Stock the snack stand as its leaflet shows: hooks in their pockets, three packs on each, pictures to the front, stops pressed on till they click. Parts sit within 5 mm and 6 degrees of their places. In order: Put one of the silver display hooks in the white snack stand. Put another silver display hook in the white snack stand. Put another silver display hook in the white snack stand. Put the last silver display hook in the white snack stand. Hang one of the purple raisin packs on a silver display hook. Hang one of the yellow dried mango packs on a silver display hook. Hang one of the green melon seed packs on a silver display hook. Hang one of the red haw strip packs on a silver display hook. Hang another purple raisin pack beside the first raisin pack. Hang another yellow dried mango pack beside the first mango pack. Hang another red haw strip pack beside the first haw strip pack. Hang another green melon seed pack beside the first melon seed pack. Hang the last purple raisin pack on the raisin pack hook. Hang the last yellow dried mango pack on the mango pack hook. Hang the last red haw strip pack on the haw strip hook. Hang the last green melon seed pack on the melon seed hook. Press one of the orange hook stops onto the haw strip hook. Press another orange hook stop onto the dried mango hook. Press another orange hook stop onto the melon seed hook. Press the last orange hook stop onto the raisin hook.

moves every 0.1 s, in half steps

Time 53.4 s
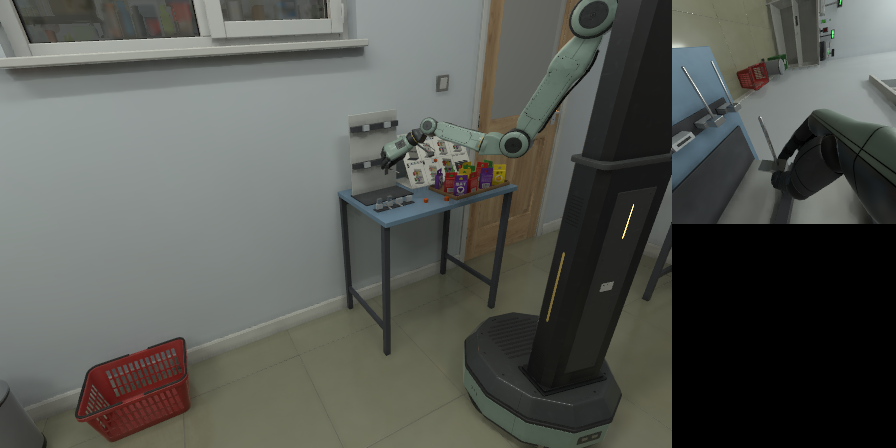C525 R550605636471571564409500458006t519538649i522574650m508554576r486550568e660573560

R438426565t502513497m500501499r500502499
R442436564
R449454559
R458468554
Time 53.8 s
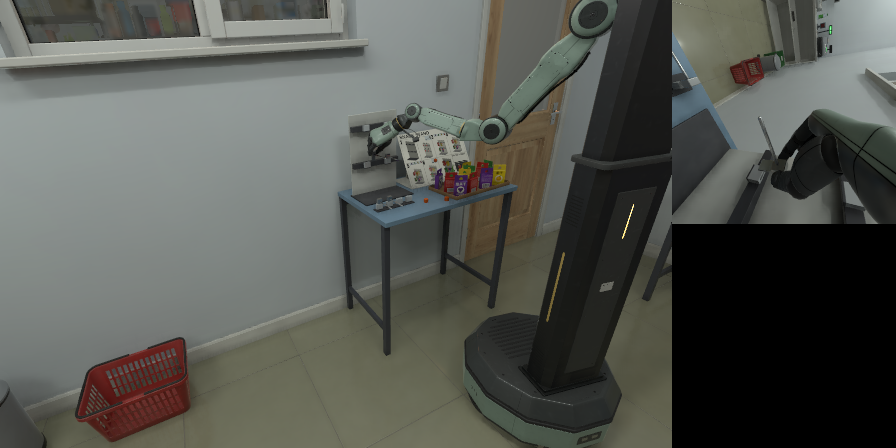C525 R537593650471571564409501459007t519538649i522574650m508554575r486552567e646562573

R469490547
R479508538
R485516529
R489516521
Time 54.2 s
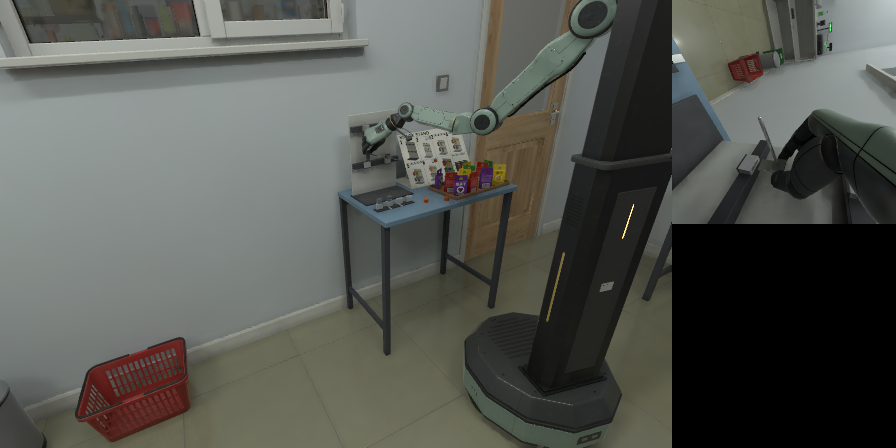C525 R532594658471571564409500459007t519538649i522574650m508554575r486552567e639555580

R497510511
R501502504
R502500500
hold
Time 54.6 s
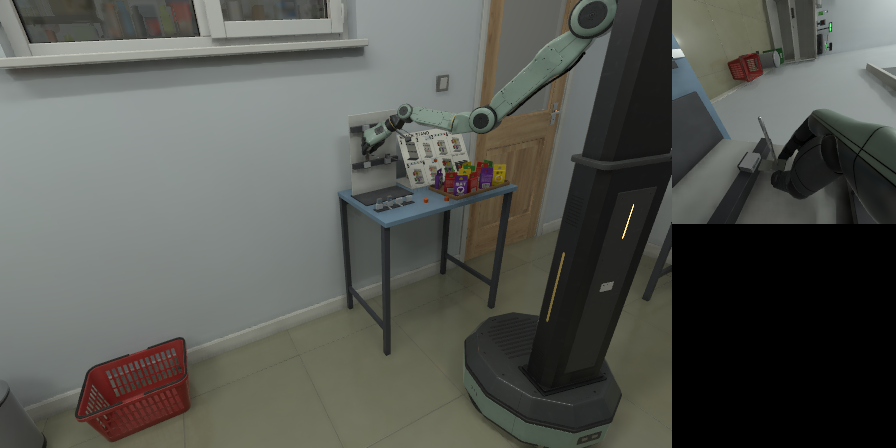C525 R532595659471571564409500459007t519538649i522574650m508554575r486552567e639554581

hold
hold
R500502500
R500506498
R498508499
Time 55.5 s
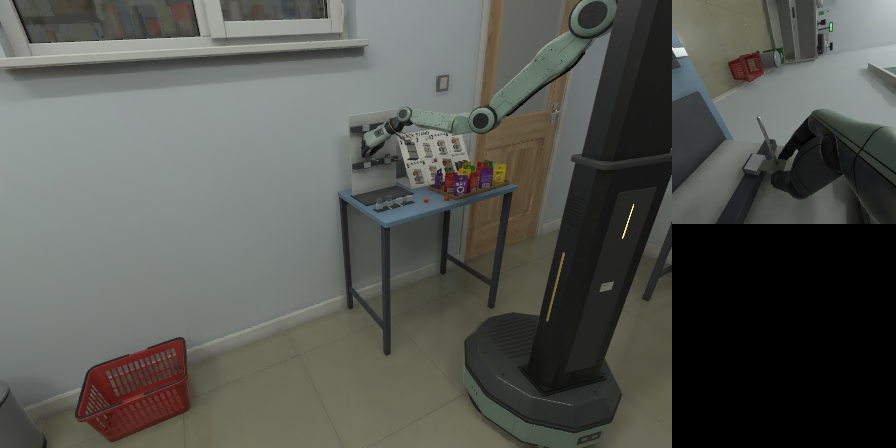C525 R531598659471571564409500459007t520538649i522574650m508554575r486552567e638554581

R500510500
R502508500
R502508500
R500510500
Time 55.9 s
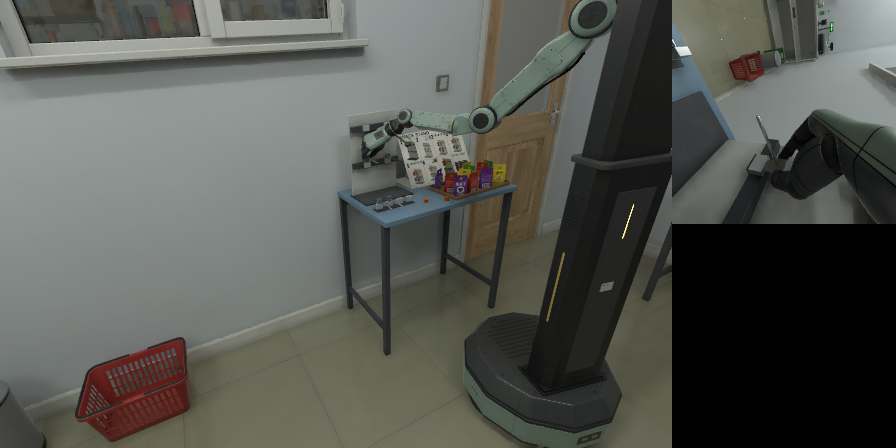C525 R531600659471571564409500459007t520538649i522574650m508554575r486552567e639554581

R500510500
R500510498
R501510498
R502510500
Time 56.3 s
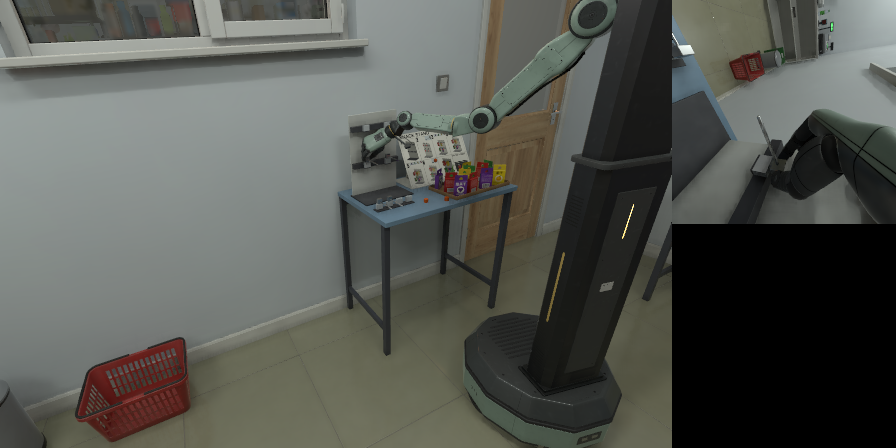C525 R531603659471571565409500459007t520538649i522574650m508554575r486552567e638553581

R502512500
hold
R500498500
hold
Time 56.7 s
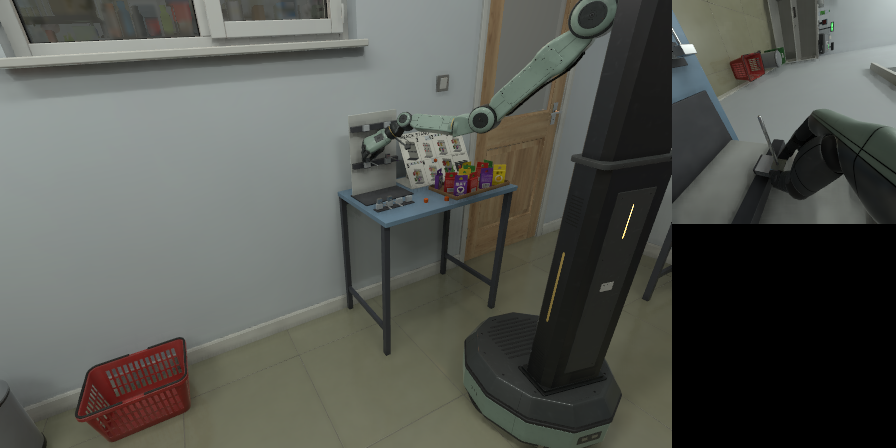C525 R531604659471571564409500458007t520538649i522574650m508554575r486552567e638553582

R500498498
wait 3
R501498498t502511497i501490497
R501496498t500504499i500496499
Rt500499500i500501500
hold
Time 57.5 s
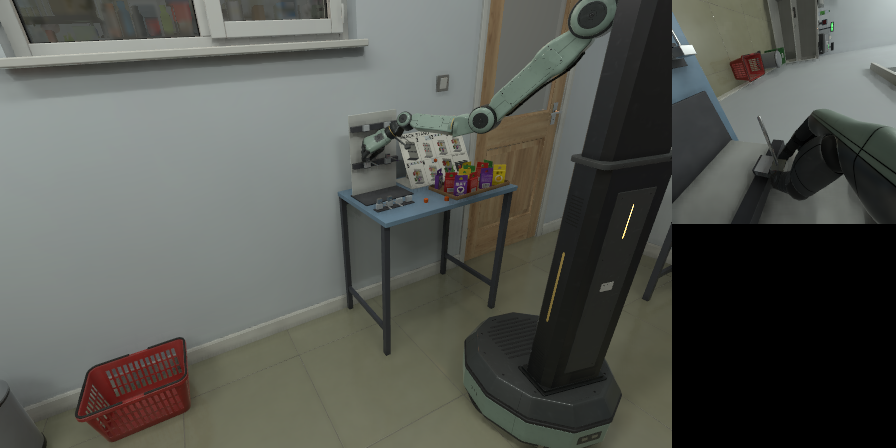C525 R531603659471571564409500458009t520537649i521575650m508554575r486552567e638553581

R501498498t500499500i500501500
hold
Rt501498500i500502500
Rt500494500i499506500m500500502r500499503
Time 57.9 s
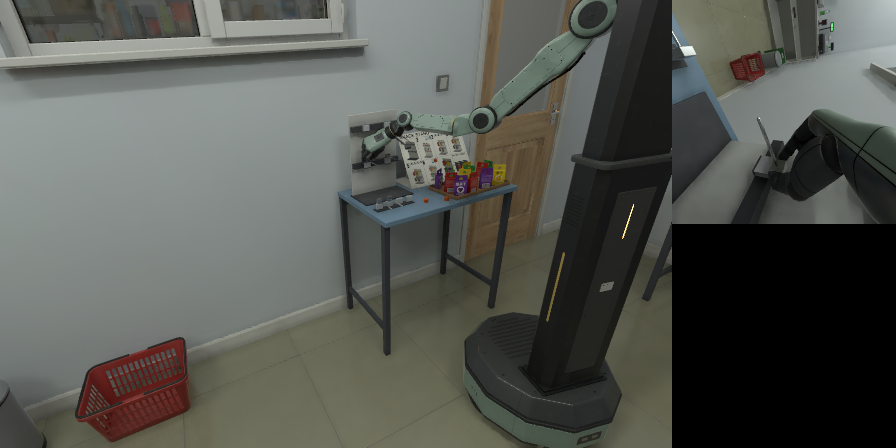C525 R531603659471571564409500458012t520535649i521577650m508554575r486552567e638554581

Rt500492500i499507500m500496505r500499506
Rt499495500m500499507r500499506
Rm500500507r500499506
R501496498t500501500m499500508r500499506
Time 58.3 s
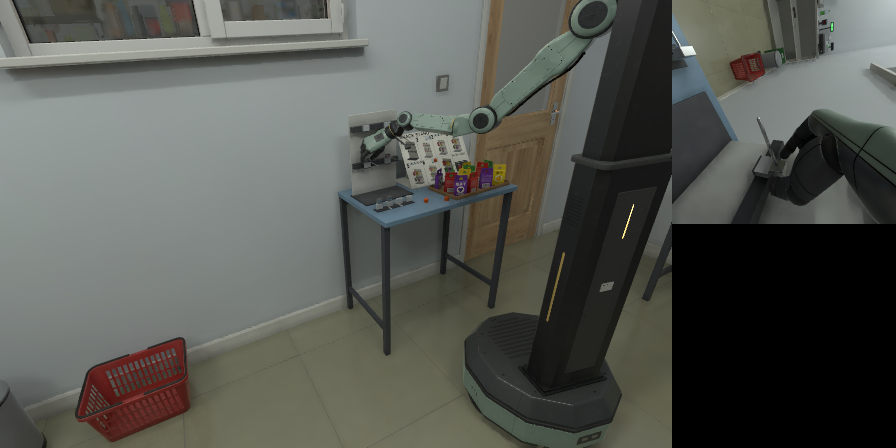C525 R531603659471571564409500459020t520529649i520583651m508553583r486550575e638554581

R506482490m500500503r500498505
R509468479m500500503r500498504
R516462465m500500503r500499502
R523470453m500500503
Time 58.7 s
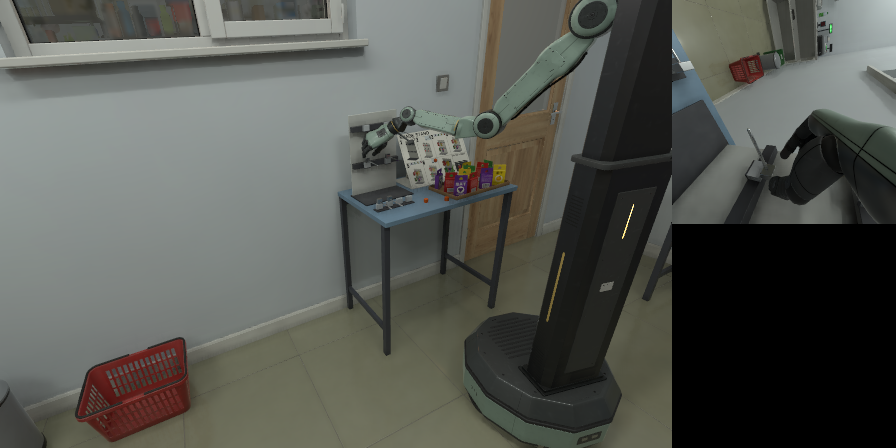C525 R534596653471571564409500458019t520530649i520583651m508552588r486548579e642558577

R532486434500500502500
R540504415m500500501
R546524406502502501500
R545538404
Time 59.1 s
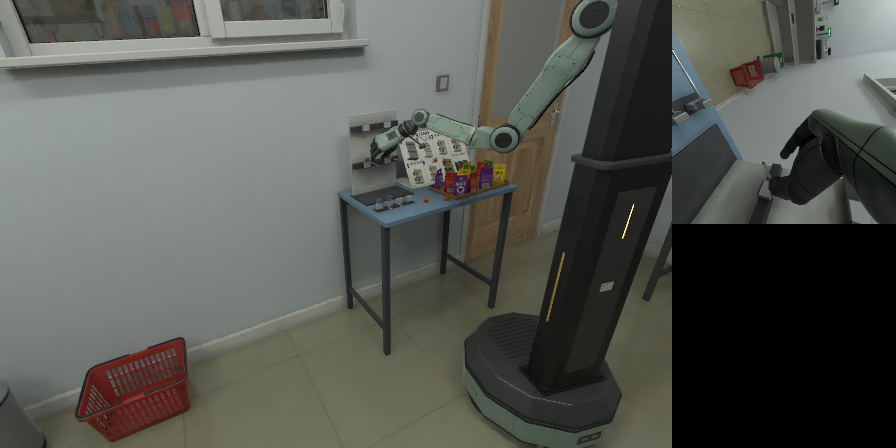C525 R544598634470570565409499459019t520530649i520583651m508552589r486548580e653569564

R544552406500500500500
R539562411
R536568423
R531568434500498498500
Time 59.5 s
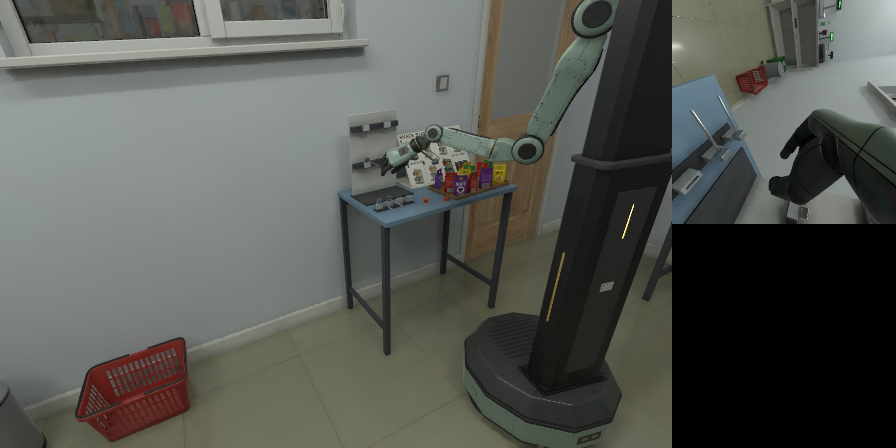C525 R552612616470570565409499459019t520530649i520583651m508552589r486548580e667577550

R524568448
R516566465498498499500
R507558488
R498548507
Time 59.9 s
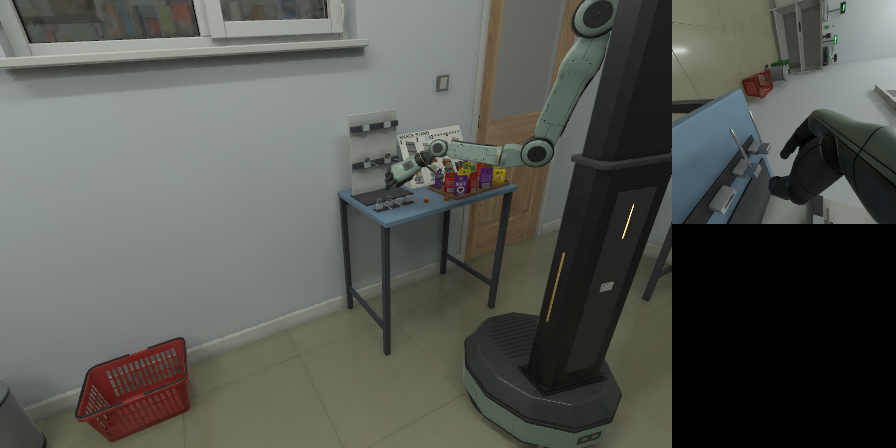C525 R555626610470570564409500458019t520530649i520583651m508552589r486548580e672579546

R493536514
R495526512
R500514506
hold
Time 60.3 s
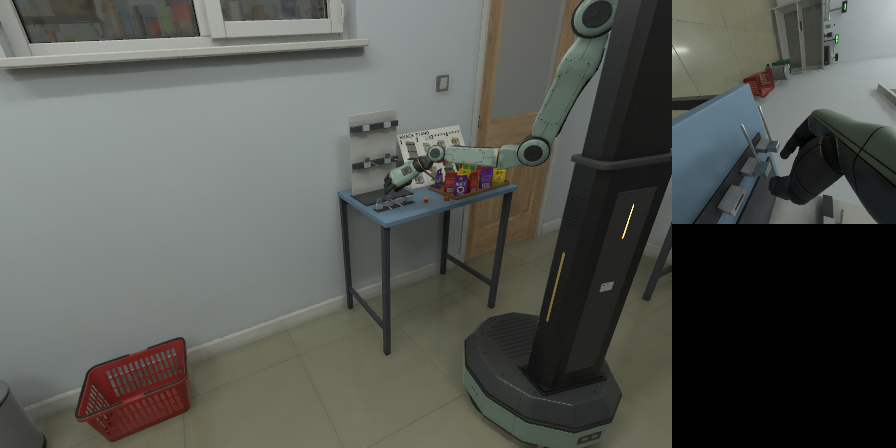C525 R554631612470571564409500458019t520530649i520583651m508552589r486548580e670578547

hold
hold
hold
R496514507
R493528512
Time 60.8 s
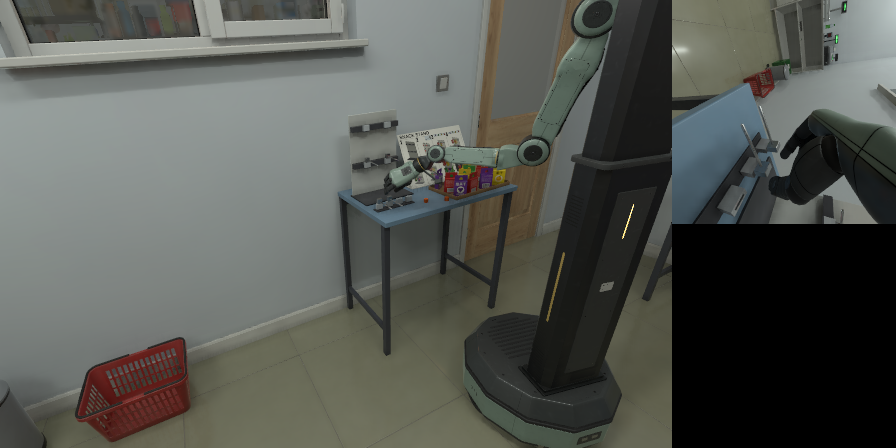C525 R554632613470571564409500458019t520530649i520583651m508552589r486548580e670578548

R493530514500502500500
R496528509
R498524507
R499518504
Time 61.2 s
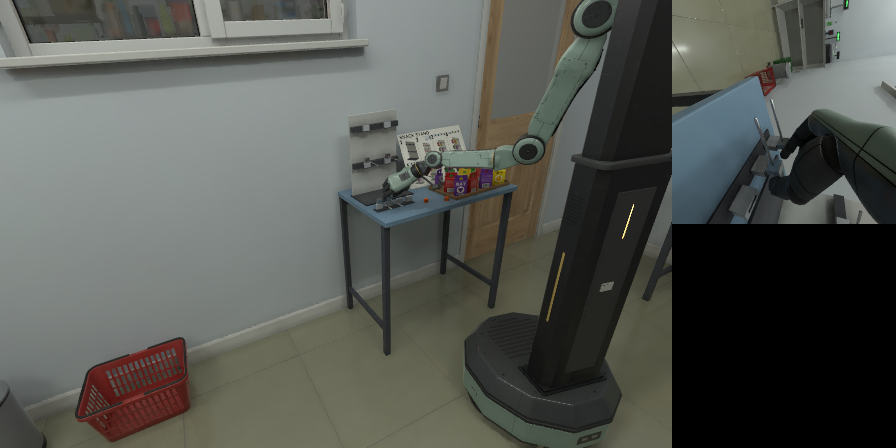C525 R552638615471571564409500458019t520530649i520583651m508552589r486548580e667577550

R500510500
R500504500
hold
hold
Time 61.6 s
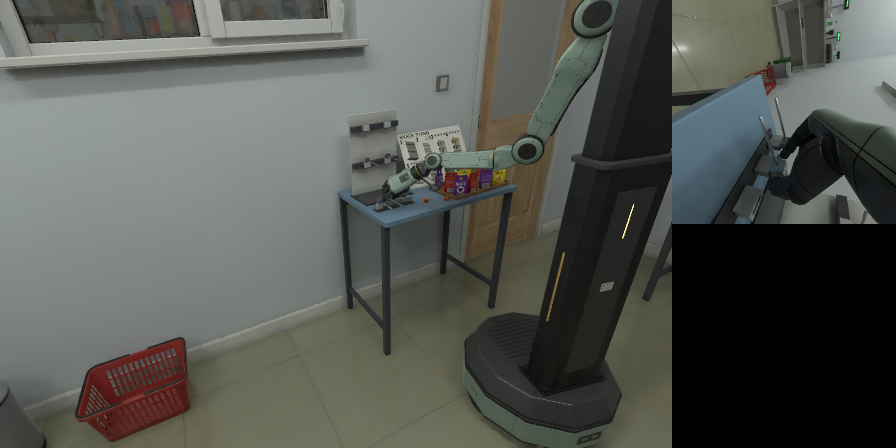C525 R552639615470571564409500458019t520530649i520583651m508552589r486548580e666577550

hold
Rt500503500i500496500
R502502500500498498500t499506500i500493500
hold
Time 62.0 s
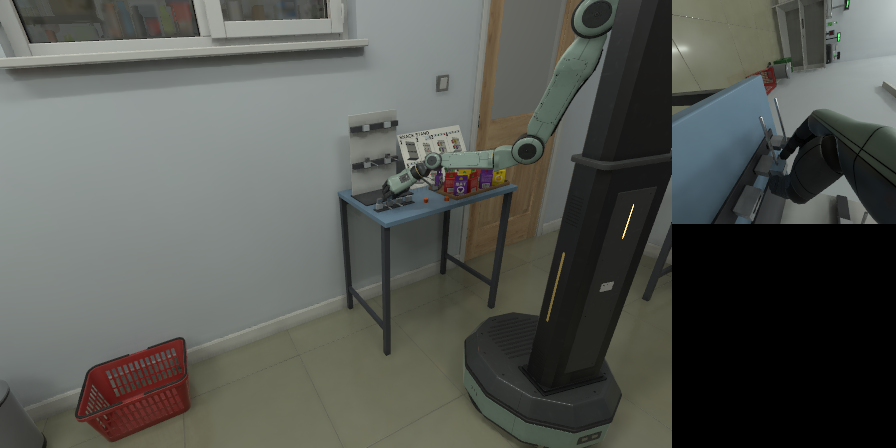C525 R552640615470571564409500458015t520532649i520580651m508552589r486548580e666577550

R500500500t500505500i501493500
Rt500505500i501493500
Rt500505500i501493500
Rt500502499i500496499
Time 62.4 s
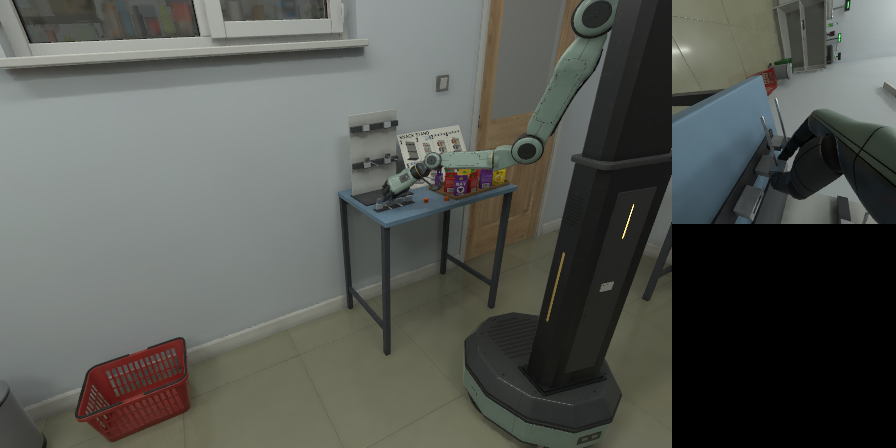C525 R552640615470571564409500458008t519536649i521574651m508552589r486548580e666577550

Rt501507498i501492497m500500498r500500498
Rt501512496i502487495m500499496r500500496
Rt501514496i502486495
R500498500i502486496m500500496r500500496
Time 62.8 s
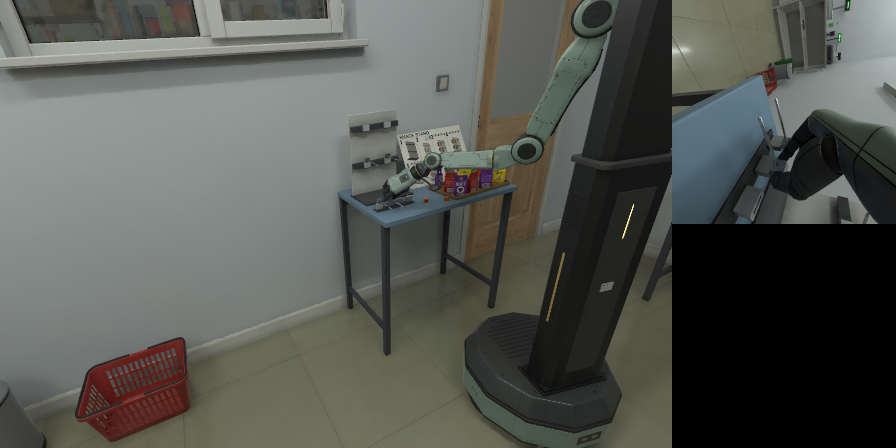C525 R552640615470571564409501458006t519537649i521573650m508551586r486549576e666577550

R502484500m500500496r500500497
R502466500m500500496r500500497
R500456500m500500496r500501497
R499452502
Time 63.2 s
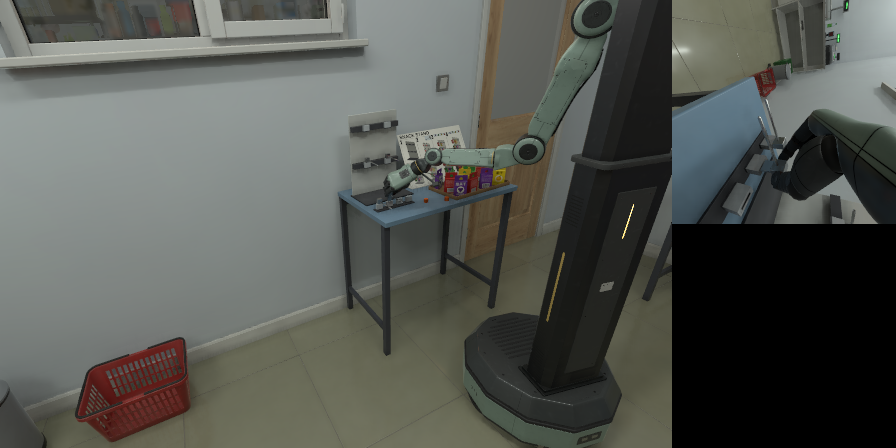C525 R553634615470571564409500458006t519538649i521573651m508552582r486549572e667577549

R496438509m500500496r500501497
R492422517
R487404528m500501497r500501497
R483394537
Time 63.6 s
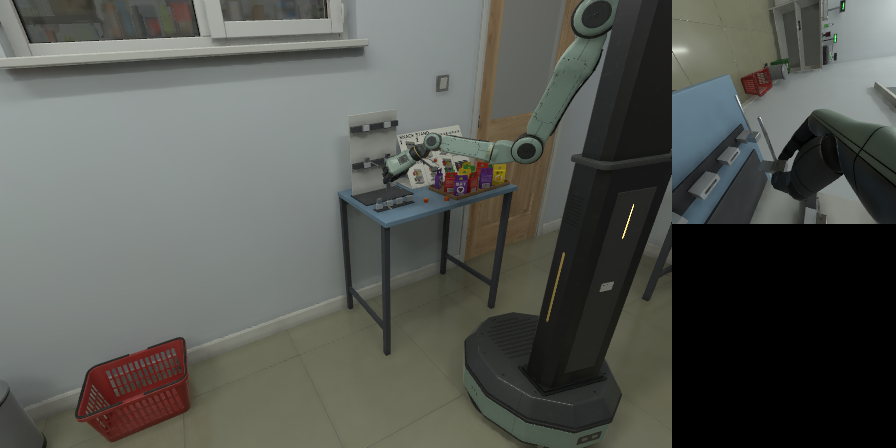C525 R551617619470571564410500457006t519538649i521573651m509552578r486550569e666577551

R480390542
R479390545m500502498r500501499
R477390547
R477392545
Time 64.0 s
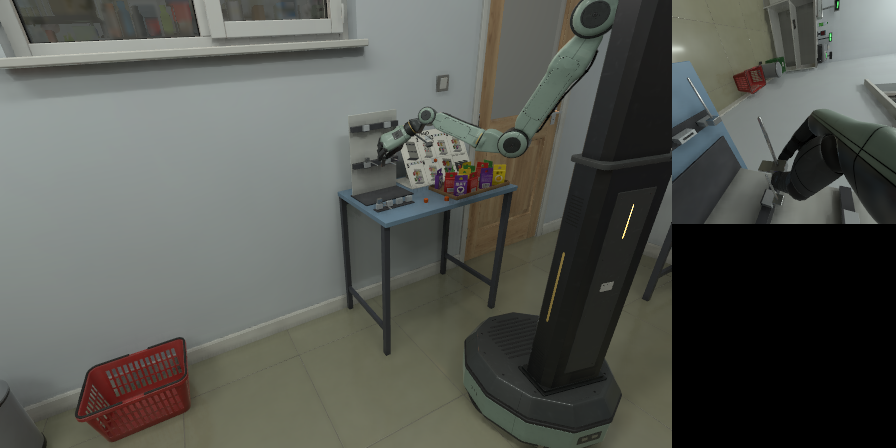C525 R546592628470571564410500457007t519538649i521573651m509554576r486551568e656572560

R477392545499502502500
R480392549
R480392549
R478396549
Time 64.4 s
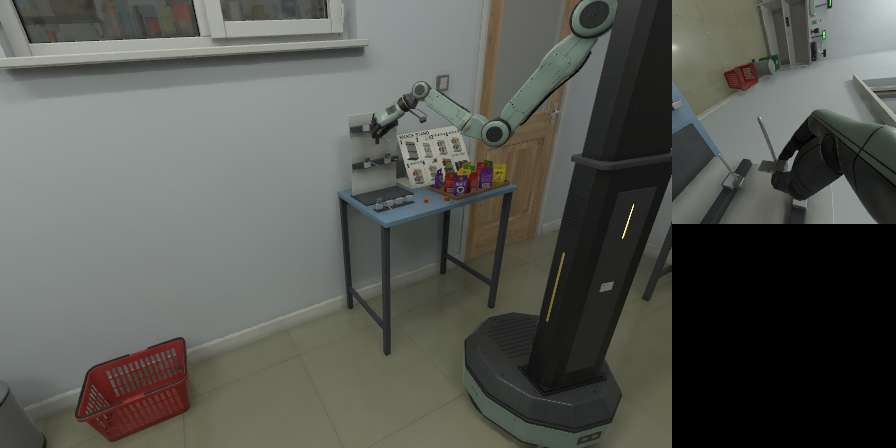C525 R541568639470571564409499458007t519538649i521573651m509555575r486551568e645563571

R478406549
R479418547
R479434547
R481454546
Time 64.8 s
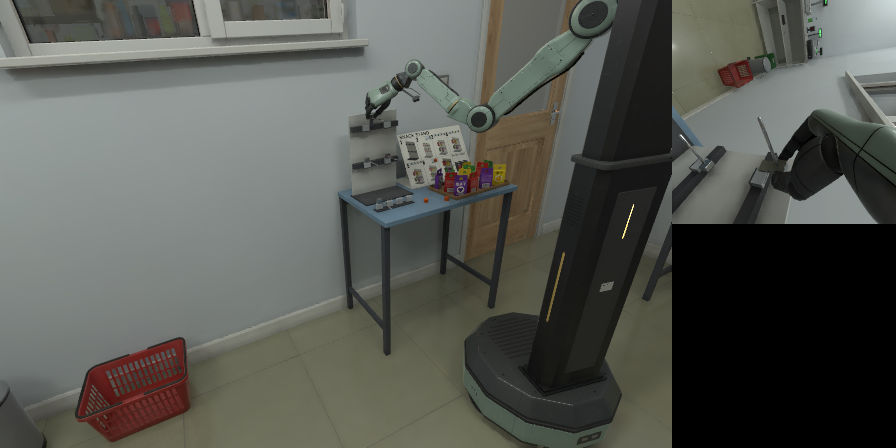C525 R536550650470571564409499458007t519538649i521573651m509555575r486551568e635551582

R484482541
R485504537
R487514530
R489514521
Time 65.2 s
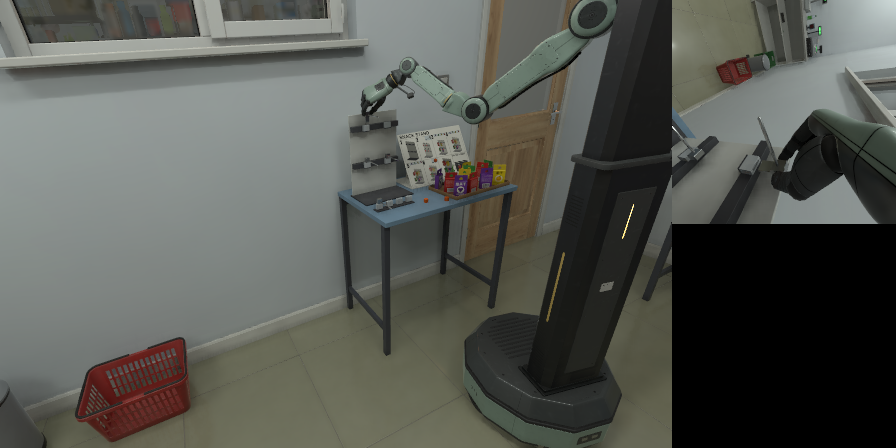C525 R533549658470571563409499458007t519538649i521573651m509555575r486551567e633545587

R495508512
R500502502502500500500
hold
hold
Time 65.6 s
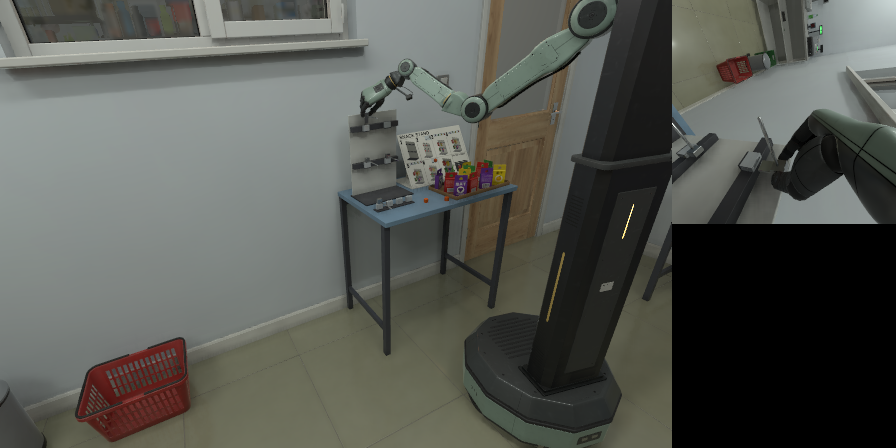C525 R532550660470571564409500458007t519538649i521573651m509555575r486551567e632544587

Rt502513497
hold
hold
R500502498
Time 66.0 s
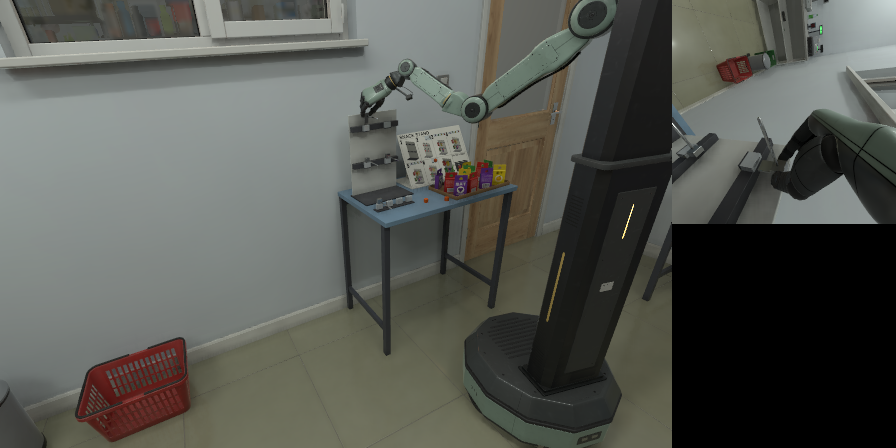C525 R532550660470571564409500458007t519537649i521573651m509555575r486551567e632544587

R497504497
R497508497
R498508499
R498508499
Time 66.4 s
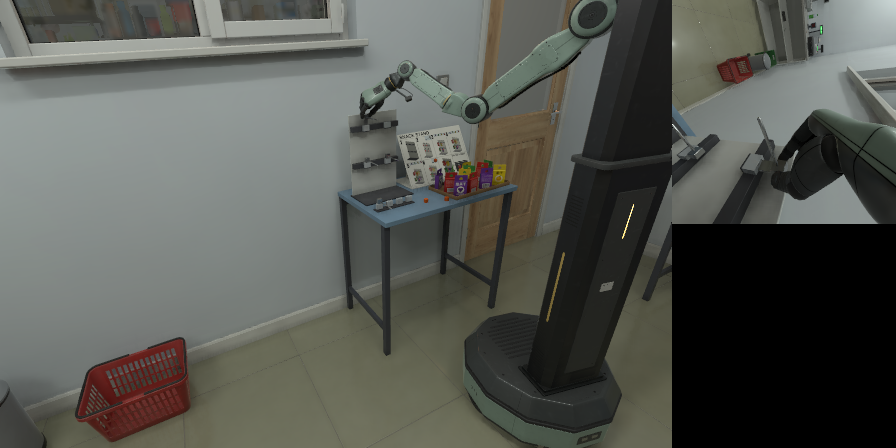C525 R531552659471571564409500458007t519537649i521573651m509555575r486551567e632545587

R500508498
R502510500
R500510500
R500510500
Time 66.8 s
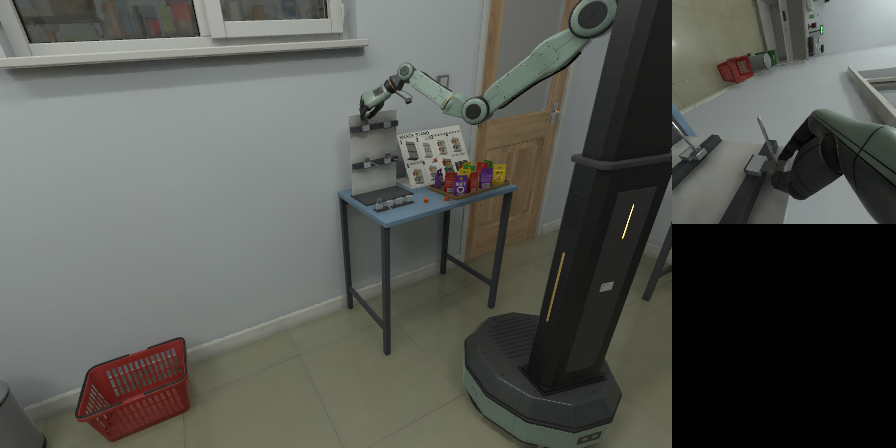C525 R531554659471571564409500458007t519537649i521573651m509555575r486551567e633546586

R500510500
R500510500
R500510500
R502510500
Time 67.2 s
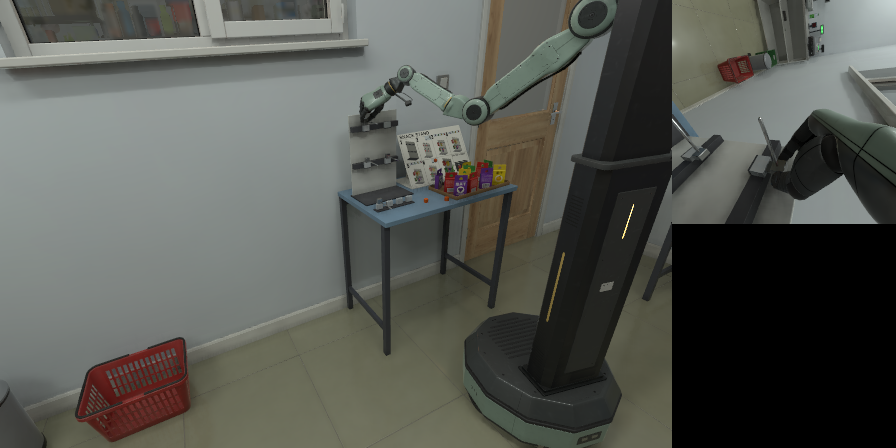C525 R531556659470571564409500458007t519537649i521573651m509555575r486551567e633546586

R502510500
R500510500
R500510500t503514496
R500508500
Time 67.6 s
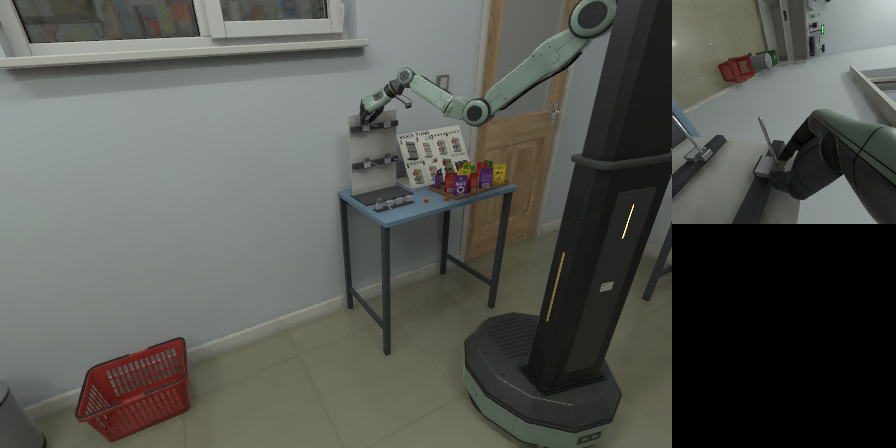C525 R531559659470571564409500458008t519537649i521573651m509555575r486551567e634547586

hold
R500500500
hold
hold
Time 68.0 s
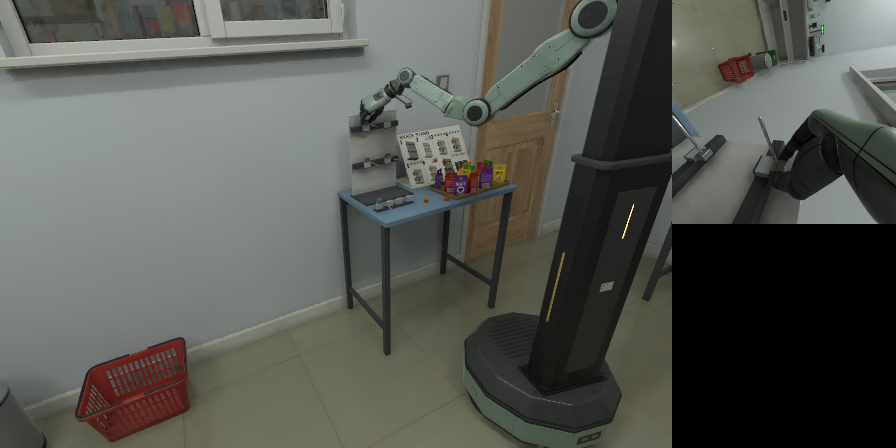C525 R531559659470571564409500458007t519537649i521573651m509555575r486551567e634547586

hold
hold
hold
R500500498t502511497i502488496
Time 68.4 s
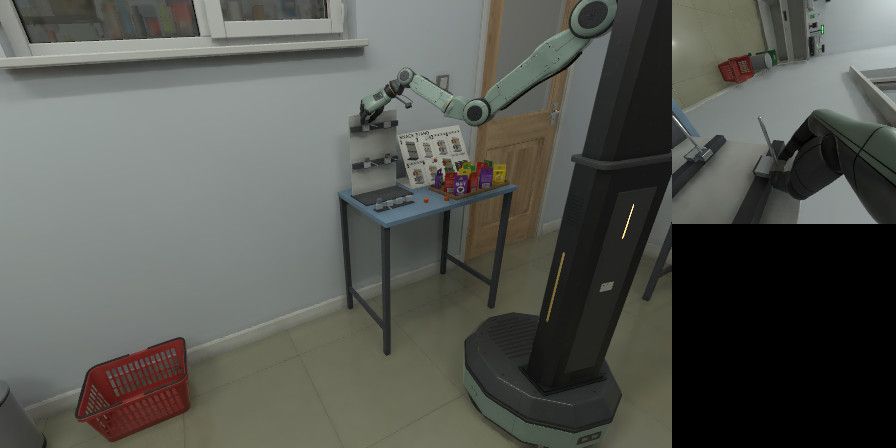C525 R531559659470571564409500458007t519537649i521573651m509555575r486551567e634547586

Rt501505499i501495499
Rt500499500i500501500
hold
Ri500501500
R500498500t501500500i500501500
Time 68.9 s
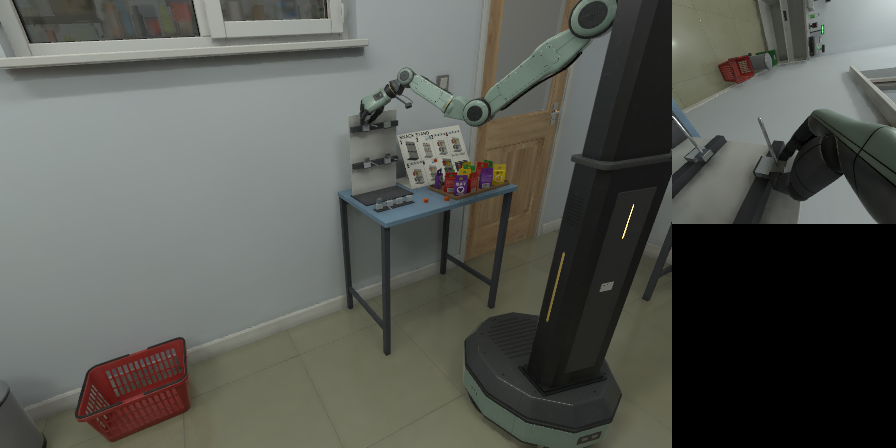C525 R531559659470571564409500458011t519535649i521575651m509555575r486551567e634547585

Rt500498500i499502500
Rt501494500i499506500m500500502r500499502
Rt500492499i499508499m500500505r500499506
Rt500495499m500499507r500497508
Rt500499500m499498509r500498508
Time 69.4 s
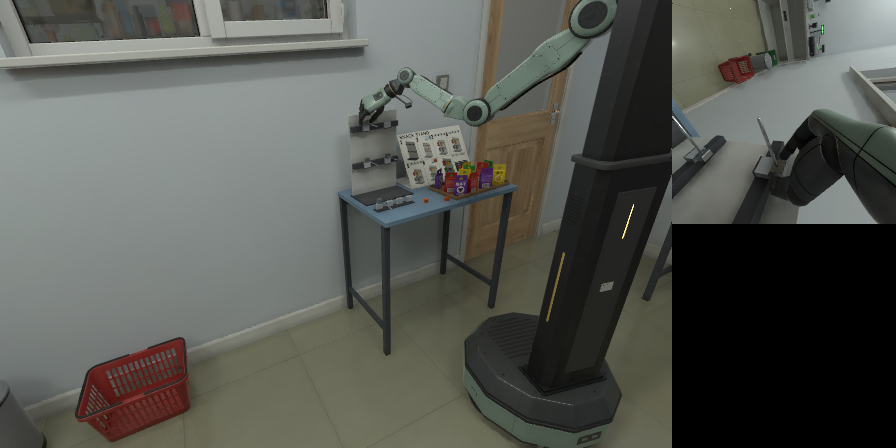C525 R531558659470571564409500458021t519528648i520582650m509554580r486550573e634547585

R502498500i500501500m499499505r500499506
R505482488m499501504r500500504
R512464476i500499500m500500503
R521460460m500500503
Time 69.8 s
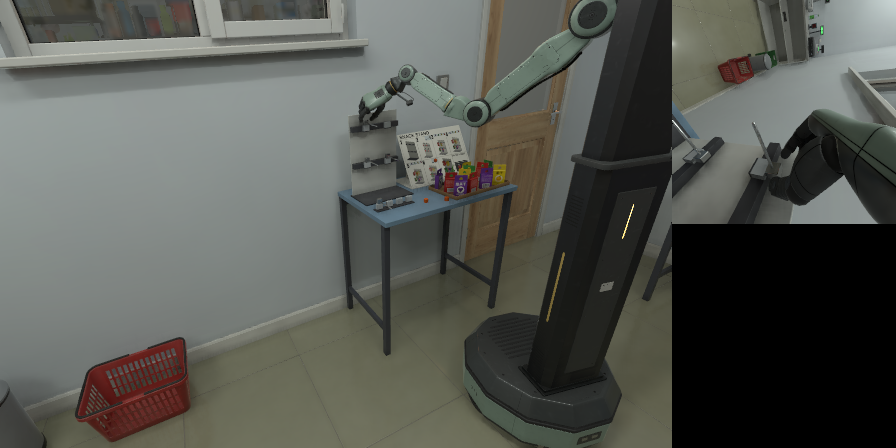C525 R533554656470571564409500458020t519529649i520584650m508553586r486549579e634548585

R529468443
R540492422m500500502
R546516406500502498500m500500502
R540548401
